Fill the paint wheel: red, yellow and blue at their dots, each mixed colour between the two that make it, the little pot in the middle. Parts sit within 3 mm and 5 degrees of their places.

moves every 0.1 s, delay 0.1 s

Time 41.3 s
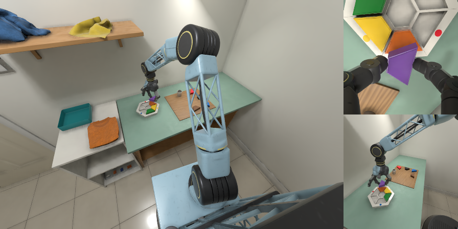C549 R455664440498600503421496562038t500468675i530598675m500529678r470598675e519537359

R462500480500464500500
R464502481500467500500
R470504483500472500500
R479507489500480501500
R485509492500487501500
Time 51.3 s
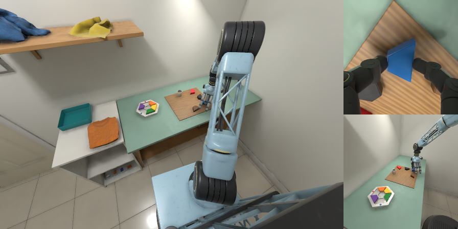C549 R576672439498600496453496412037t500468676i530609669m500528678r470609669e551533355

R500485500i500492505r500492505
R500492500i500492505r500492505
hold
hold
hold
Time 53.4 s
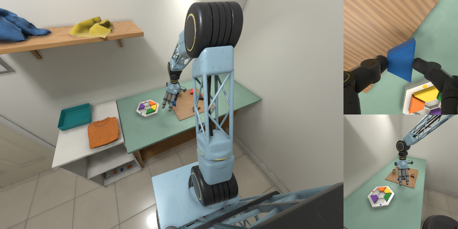C549 R498661426498600497446496416037t500468676i530598676m500528678r470598676e521522339

R433502489500502501500
R433502489
R433503489500501500500e469509500
R435504488500502500500e468510500
R441505490500502501500e471510501
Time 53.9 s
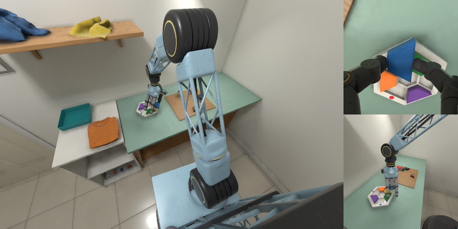C549 R463662421498600497444496417037t500468676i530598676m500528678r470598676e507525339

R450505492
R462509494500501501500
R471511495
R485511497
R494509499
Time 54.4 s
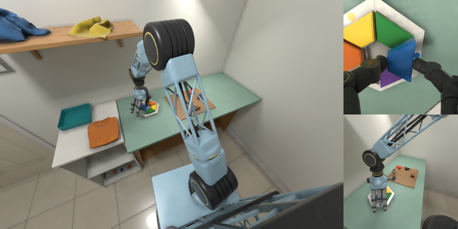C549 R439666416498600497442496419037t500468676i530598676m500528678r470598676e495530340

R500505500
hold
hold
hold
R500500500
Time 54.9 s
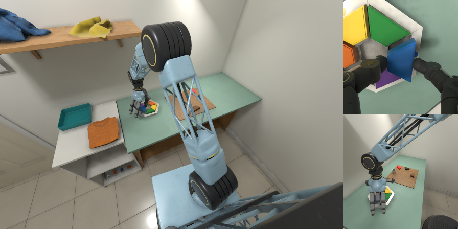C549 R438669416497600497442496419037t500468676i530598676m500528678r470598676e493532341

R500502500
R501505501
R501506501
R500506500
R500505500501500499500
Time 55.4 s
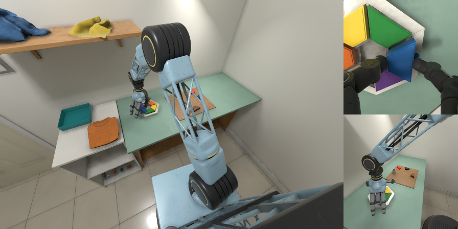C549 R438671416497600497442496419037t500468676i530598676m500528678r470598676e493532342

R500505500
R500505500
R500505500
R500506500
R500505500
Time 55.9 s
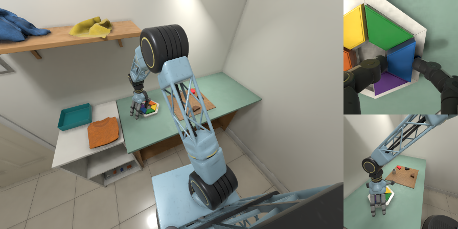C549 R438674416498600497442497419037t500468676i530598676m500528678r470598676e492533343

R501503500
hold
R500500500
hold
Rt500509498m500488497
R500499500t500503499m500496499
Rt500499500m500501500
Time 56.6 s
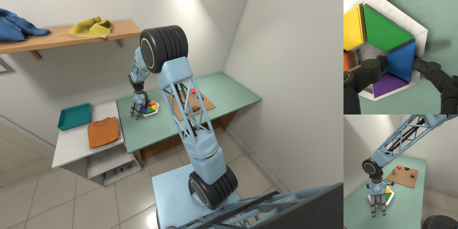C549 R438675416498600497442497419038t500468676i530598676m500529678r470598676e491534343

R500499500
Rt500499500
R500499500t500499500m500500499
R500498500t500497500m500502500
R501495500t500493500i500509495m500507500r500509495
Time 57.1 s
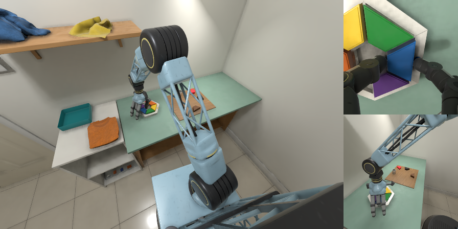C549 R438674416498600498442497419042t500465676i530598676m500531678r470598676e492534343

R501492500t500491500i500515491m500509500r500515491
R501488500t500494500i500519487r500519487
R502485501500501500500t500500499i500517488m500501500r500517488
R513479508500503500500t500501500i500512491m500499500r500512491
R527477516500505500500i500508494r500508494
